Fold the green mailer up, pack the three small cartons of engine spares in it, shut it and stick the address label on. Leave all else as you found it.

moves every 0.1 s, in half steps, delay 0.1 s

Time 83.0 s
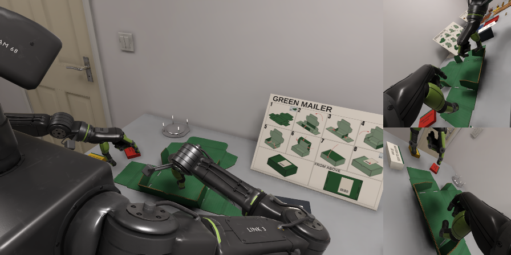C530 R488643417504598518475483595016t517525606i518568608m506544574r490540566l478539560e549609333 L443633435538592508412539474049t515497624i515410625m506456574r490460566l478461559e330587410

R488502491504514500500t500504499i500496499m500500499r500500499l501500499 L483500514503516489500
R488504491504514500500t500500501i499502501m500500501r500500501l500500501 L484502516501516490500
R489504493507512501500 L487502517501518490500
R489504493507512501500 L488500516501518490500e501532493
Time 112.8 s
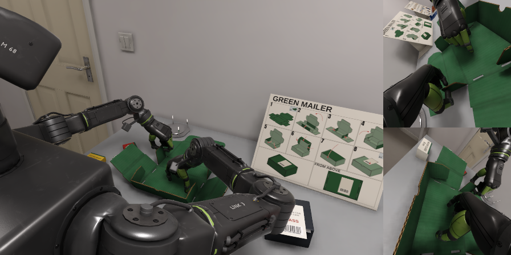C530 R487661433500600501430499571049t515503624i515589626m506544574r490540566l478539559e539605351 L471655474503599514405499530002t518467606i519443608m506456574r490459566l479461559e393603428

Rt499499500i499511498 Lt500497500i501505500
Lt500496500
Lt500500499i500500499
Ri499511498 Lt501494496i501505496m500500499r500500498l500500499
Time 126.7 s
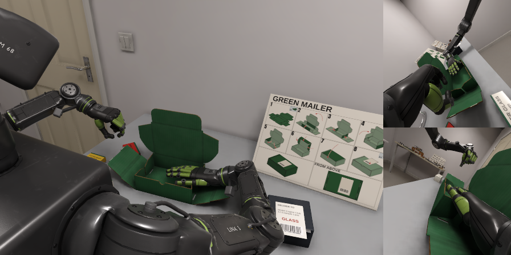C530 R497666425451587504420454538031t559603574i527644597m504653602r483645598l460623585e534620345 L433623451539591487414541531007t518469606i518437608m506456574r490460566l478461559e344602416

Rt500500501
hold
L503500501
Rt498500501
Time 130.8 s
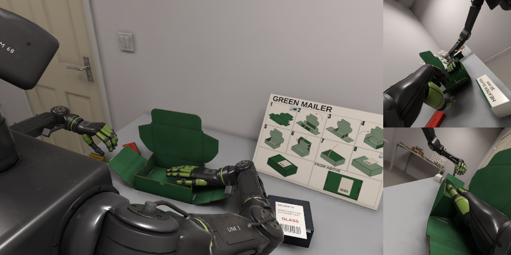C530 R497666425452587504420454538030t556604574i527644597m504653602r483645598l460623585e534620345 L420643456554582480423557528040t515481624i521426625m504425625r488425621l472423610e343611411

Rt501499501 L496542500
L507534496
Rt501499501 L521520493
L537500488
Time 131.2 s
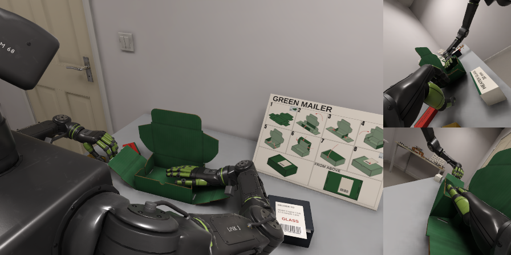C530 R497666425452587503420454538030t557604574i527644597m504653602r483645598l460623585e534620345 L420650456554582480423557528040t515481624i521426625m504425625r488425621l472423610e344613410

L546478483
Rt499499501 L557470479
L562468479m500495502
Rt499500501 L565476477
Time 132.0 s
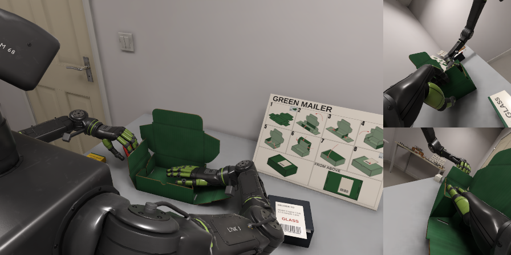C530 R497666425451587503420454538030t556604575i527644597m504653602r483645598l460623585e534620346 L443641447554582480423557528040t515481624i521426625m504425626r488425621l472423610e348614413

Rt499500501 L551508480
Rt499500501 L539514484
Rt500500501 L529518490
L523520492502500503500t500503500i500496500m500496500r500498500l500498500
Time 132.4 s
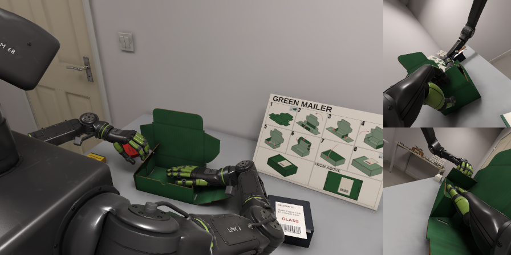C530 R497666425451587503420454538031t558603574i527644597m504653602r483645598l460623585e534620346 L453643444554582480423558528041t515481624i521426625m503424625r487424621l472422610e354617414

L521518493503500510500i500496500m501496500
Rt497500501 L521518493505500518500i500496500r500498500
L522516490508500523500m501496501
L520514491511500528500m500495501r500498500l501499500
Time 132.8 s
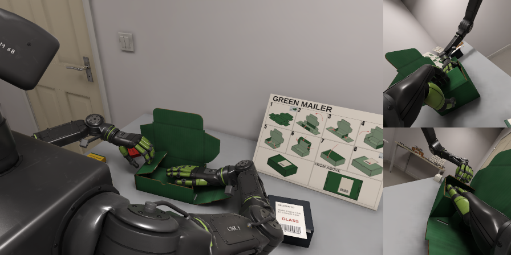C530 R497666425451587503420454538030t554604575i527644597m504653602r483645598l460623585e534620346 L456647442545588483418548530047t515484624i521421625m504423625r487422621l472420610e357616416

L518514495510500529500r500499500
Rt501500501 L515516498509500527500i500501500m500497501
L510516501508500526500
L508516502509500525500t500497500i500504500m500504500r500503500l500503500
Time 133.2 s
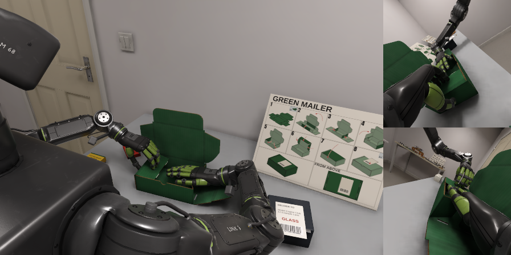C530 R497666425451587503420454538030t556604574i527644597m504653602r483645598l460623585e534620346 L459650442527596490410529533049t515484624i521422625m504418625r487421621l473419610e361612420

L506518503508500523500t500492500m500502500r500504500l500504500
L504520502506500519500
L499520503506500515500
Rt498501500 L498518501505500513500
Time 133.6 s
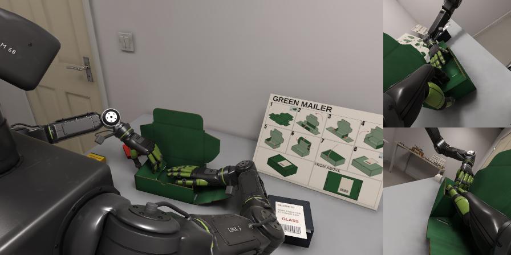C530 R497666425451587503420454538030t556604574i527644597m504653602r483645598l460623585e534620346 L460653442514599494407515534040t515477624i521424625m504421625r487425621l473423610e365610422

L497518502505500513500t500496499i500504500m500503500r500503500l500503500
L497516502503500510500m500504500r500504500l500504500
Rt497500501 L494514501501500506500i500505500
L492512502501500506500t500497500m500503500r500501500l500503500
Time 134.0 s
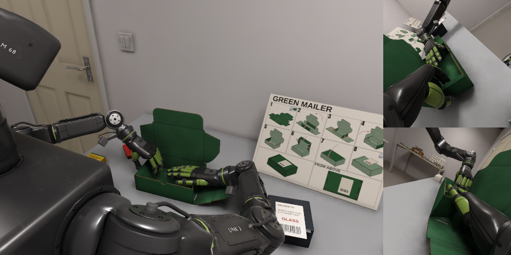C530 R497666425451587504420454538030t556604574i527644597m504653602r483645598l460623585e534620345 L459657443507600497407507535033t515474623i521427625m504424625r487428621l473427610e367610423

L492510502i500503500
Rt498500501 L495506503502500503500t500498500i500503500m500502500
Rt499500502 L495504503502500503500t500498500i500504500m500502500l500502500e500492504
Rt500499502 L496502500500500504500t500496499i500505499m500503499r500501500
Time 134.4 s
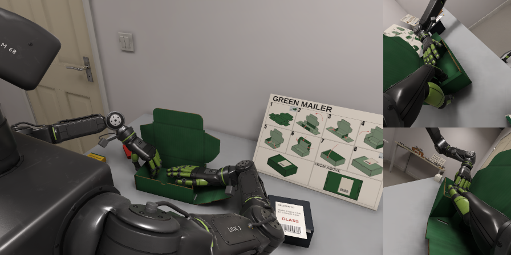C530 R497666425451587504420454538029t554605574i527644597m504653602r483645598l460623585e534620346 L458658443504600499406504535029t515471623i521428625m504426625r487428621l473429610e367609423

Rt499500501 L497500499t500495499i500505499l500502500
Rt499500501 Lt500494499i500506499m500503500l500502500
Lt501495499i500506499r500501500
Lt501495499i500507499m500502500l500502500
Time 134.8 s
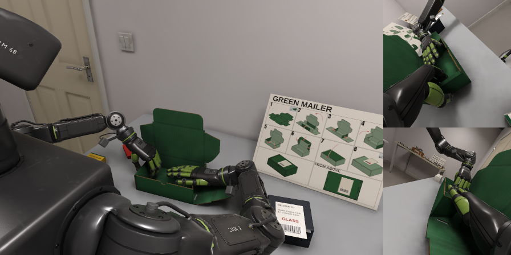C530 R497666425451587504420454538030t556604574i527644597m504653602r483645598l460623585e534620345 L457658443502600498406503535021t515466622i521431625m504429625r487429621l472431610e367608424

Rt499499501 L497500502502500503500t501494499i499507499m500503500r500501500l500502500
Rt500499501 L495500503503500505500t501492498i499508499m500503499r500501500
Rt499500501 L497498502t500492498i499508498m500503499r500502500l500502499
Rt499500501 L498496501t500492497i500509498m500504499l500503499
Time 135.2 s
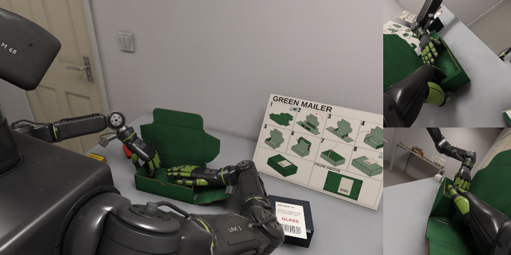C530 R497666425451587503420454538030t556604575i527644597m504653602r483645598l460623585e534620346 L456659444500600499406500535012t516461622i521435625m505433624r487431621l472433609e367608424

Lt500492498i500508498r500502500
L500494500t501492497i500508498m500503500r500502500l500502500
Lt501491497i500508498m500503500
L500496500t501489496i500508498m500503500r500502500l500502500
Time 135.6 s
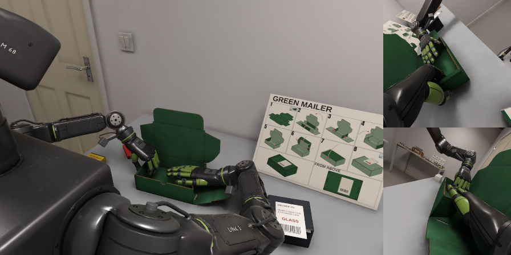C530 R497666425451587504420454538030t555604574i527644597m504653602r483645598l460623585e534620346 L456658444500600500406500535006t516459621i521439624m505437624r488433621l472436609e367608424

Lt501488496i500509498r500502500
Lt501487495i499510497m500503499r500502500l500502500
Lt501486494i499512496m500504499r500502499l500502500
Lt501484493i499513495m500505498r500503499l500502500
Lt501483493
Lt502482492i500514495m500505498l501501500
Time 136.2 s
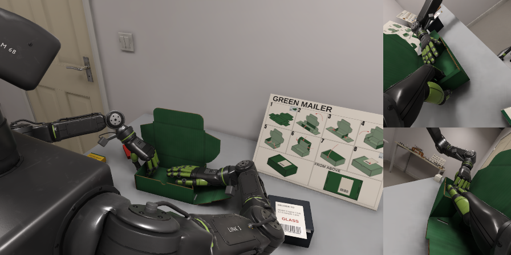C530 R497666425451587504420454538030t555604574i527644597m504653602r483645598l460623585e534620345 L456658444500600500406500535004t516458622i521439625m504438624r488437620l472438609e367608424

Lt502481491
Lt502480490i499515494m500506498r500501500
L500496500t502479490i499516494
hold
Rt499500500 L500496500t502477489i499517494m500507498r500502500
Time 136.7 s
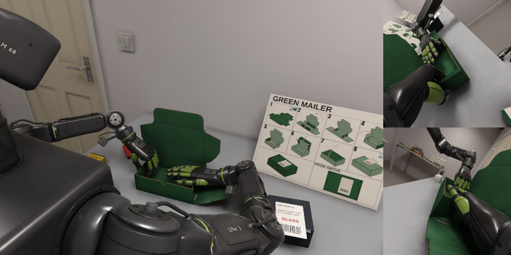C530 R497666425451587504420454538030t555604574i527644597m504653602r483645598l460623585e534620345 L456658444500600500406500535004t516458622i521439625m504438624r487437621l473438609e367608424

Lt502476488i499518493m500508497
Lt503475487i499519493l500502500
Rt499500501 Lt503473486i499520492m500509496r501503499
Rt500500501 Lt502475487i498519492
L499502498t501482492i499515495m500506498r500502500
L498504501t500488495i500511496m501504498r500501500
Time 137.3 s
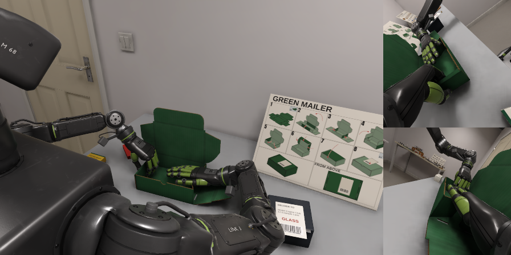C530 R497666425451587504420454538030t556604574i527644597m504653602r483645598l460623585e534620345 L456658444500600500406500535004t515458622i520440625m504439624r488438621l472439609e367608424

Rt499500501 L500506500t500492497i500509497m501503499r499500500
Rt499499501 L500506500t500495498i499507497
L498506501t499497499i500506498m500501499
Rt498500501 Lt499498500i500505499m500501500
Rt498500501 L497506499t499499500i500504499
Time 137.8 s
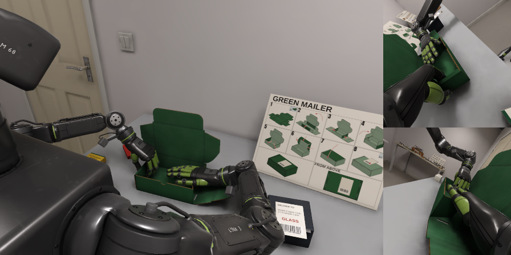C530 R497666425451587504420454538030t555604574i527644597m504653602r483645598l460623585e534620346 L456659444501600500406501535005t515460622i521440625m504439624r487438621l472439609e367608424

Lm500501500
Lt499499500i500503499r501499500
Rt500500501 L497508499t499500500l499500500
L497512499i500502500
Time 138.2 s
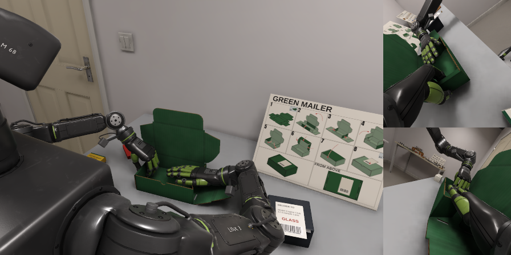C530 R497666425451587503420454538029t553605574i527644597m504653602r483645598l460623585e534620346 L456659444501600500406501535007t514461623i521440625m504439624r488438621l472440609e367608424

L496514500t501500500m500500501r500499501
Rt499500501 L497514499t501500500
Rt500499501 L497510499l501501500
hold
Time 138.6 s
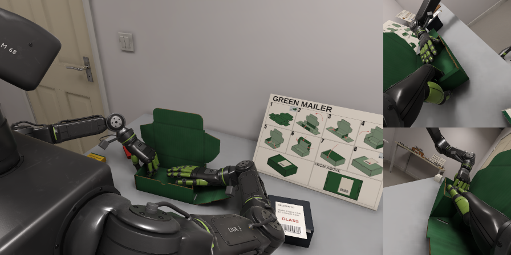C530 R497666425451587504420454538030t556604574i527644597m504653602r483645598l460623585e534620345 L456661444501600500406501535008t515462623i521439626m504438625r488436622l471439609e367609423

Lm500500499r500501500
Rt499500501 Lt500501500
Rt498500501
Rt499500501
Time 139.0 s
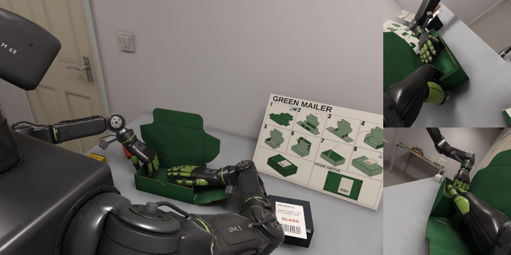C530 R497666425451587503420454538030t555604574i527644597m504653602r483645598l460623585e534620346 L456661444501600500406501535008t515462623i521439626m504438625r488437622l472439609e367609423

Li500502499r500501500
hold
Rt499500500
Rt499500500
Lr500501500
Rt499500501
Rt501499501
hold
Rt500499501
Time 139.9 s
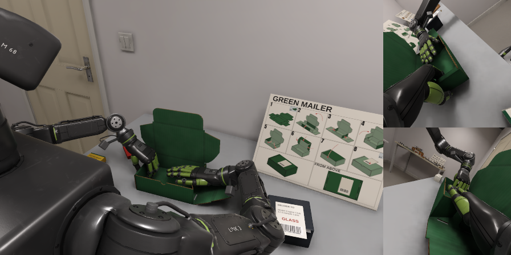C530 R497666425451587503420454538029t554604574i527644597m504653602r483645598l460623585e534620346 L456661444501600500406501535009t515463623i521439625m504438625r488439622l472440609e367609423

Rt499500501
Rt500499501
hold
Rt499500500
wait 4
Rt499500501
hold
Rt498500501
Rt497501501
hold
hold
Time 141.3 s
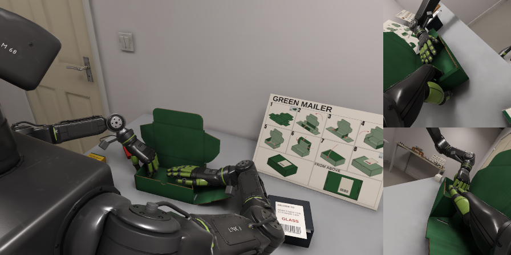C530 R497666425451587504420454538028t552606574i527644597m504653602r483645598l460623585e534620345 L456661444501600500406501535009t515463623i521439625m504438625r488439622l472440609e367609423

Rt500499501
hold
Rt501498501
Rt500499501
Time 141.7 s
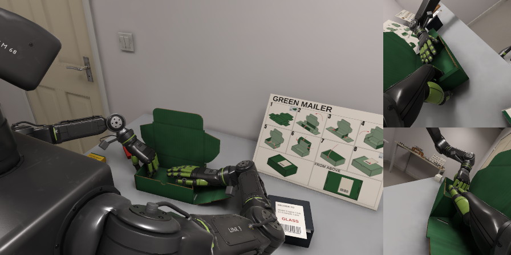C530 R497666425451587504420454538028t552605574i527644597m504653602r483645598l460623585e534620346 L456661444501600500406501535009t515463623i521439625m504438625r488439622l472440609e367609423

Rt501499501
hold
Rt500500501
Rt499500501
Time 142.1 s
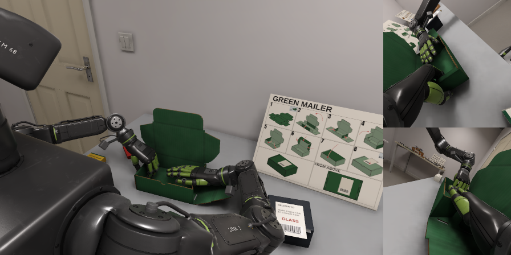C530 R497666425451587503420454538029t552605574i527644597m504653602r483645598l460623585e534620346 L456661444501600500406501535009t515463623i521439625m504438625r488439622l472440609e367609423

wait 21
Rt500499500
hold
Rt500499500
Rt503499501
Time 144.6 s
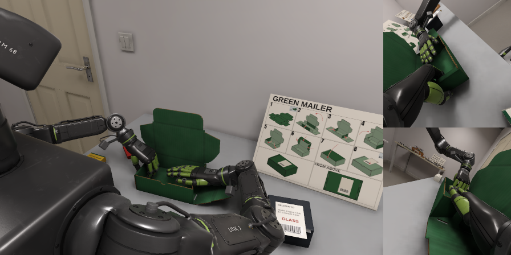C530 R497666425451587503420454538029t550605574i527644597m504653602r483645598l460623585e534620346 L456661444501600500406501535009t515463623i521439625m504438625r488439622l472440609e367609423

hold
Rt504499501
Rt500500501
Rt499500500
hold
Rt497500500
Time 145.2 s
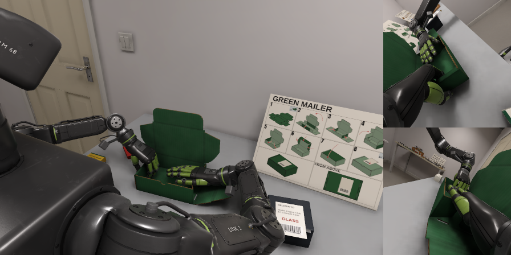C530 R497666425451587503420454538029t553605574i527644597m504653602r483645598l460623585e534620346 L456661444501600500406501535009t515463623i521439625m504438625r488439622l472440609e367609423

Rt500500501
hold
Rt501500501
Rt498500501
Rt499499501
hold
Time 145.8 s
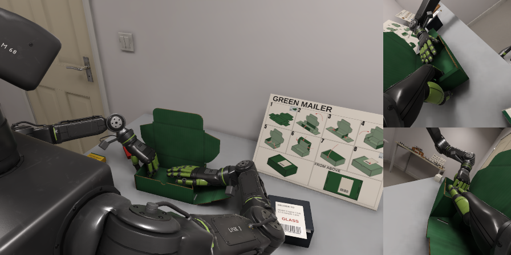C530 R497666425451587504420454538028t551606574i527644597m504653602r483645598l460623585e534620345 L456661444500600500406501535009t515463623i521439625m504438625r488439622l472440609e367609423

Rt499499501
Rt500499501 Lt501496499i499504499m500501500r500502499
Rt500500501 Lt501492497i499506498m500502499l501501500
Lt501492497i499507498
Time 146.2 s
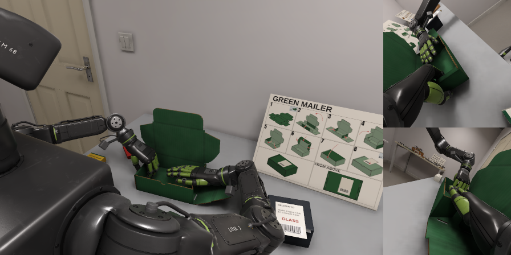C530 R497666425451587503420454538029t550605574i527644597m504653602r483645598l460623585e534620346 L456661444501600500406501535007t515461623i521439625m504438625r488439622l472440609e367609423

hold
Rt500499501 L500498500500500500500t501494498m500502500l500502499
hold
Rt498500501
Rt498501500
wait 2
